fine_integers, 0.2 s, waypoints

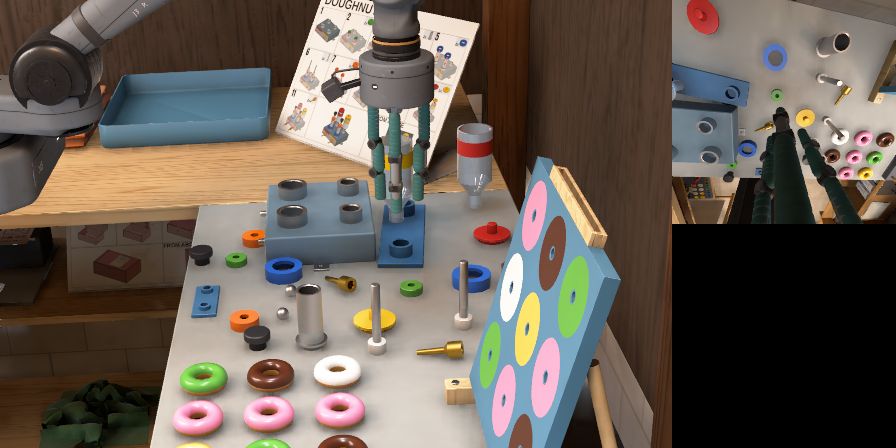R 655 -60 160, -1 0 -100, 77 -64 0, 45. Camera 553 -1496 764, 1 91 -41, 100 -3 -4
65537,-6010,16048,-28411,-13404,179,4483

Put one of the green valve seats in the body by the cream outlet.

66747,-5164,11229,-28040,-14239,92,4482
